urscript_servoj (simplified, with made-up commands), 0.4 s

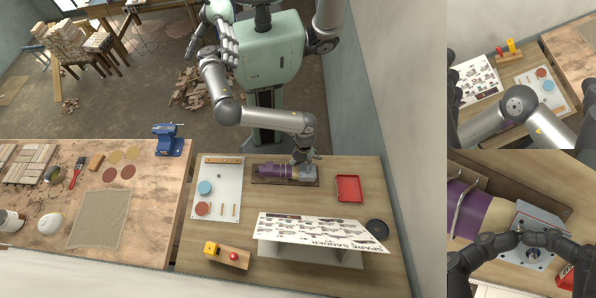R joints 99 -5 -110 89 -68 10 74, 456 99 89, -1 3 -100, -33 94 3, 2, tips 0 -12 129, 23 89 140, 0 8 131, -23 89 140. L joints 163 -1 -82 80 -78 25 -120, 388 -186 707, 69 -39 -61, -58 -80 -15, 126, tips 0 76 145, 23 -74 147, 0 -74 147, -23 -74 147. Torso joints 794. Base. Camera 901 -93 1087, -50 -15 -85, 5 98 -21
right: servoj([1.7273, -0.0879, -1.9233, 1.5446, -1.1789, 0.1668, 1.2995])
right: rq_move(250)
right: set_thumb([0.000, -0.012, 0.129])
right: set_index([0.023, 0.089, 0.140])
right: set_middle([0.000, 0.008, 0.131])
right: set_ring([-0.023, 0.089, 0.140])
left: servoj([2.8478, -0.0143, -1.4263, 1.3935, -1.3541, 0.4285, -2.0903])
left: rq_move(0)
left: set_thumb([0.000, 0.076, 0.145])
left: set_index([0.023, -0.074, 0.147])
left: set_middle([0.000, -0.074, 0.147])
left: set_ring([-0.023, -0.074, 0.147])
set_torso([0.794])
set_base([0.000, 0.000, 0.0000])

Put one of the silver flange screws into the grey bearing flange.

right: servoj([1.7193, -0.0918, -1.9316, 1.5815, -1.1654, 0.0965, 1.3353])
right: rq_move(255)
right: set_thumb([0.000, -0.007, 0.126])
right: set_middle([0.000, 0.000, 0.126])
set_base([0.000, 0.000, -0.0004])
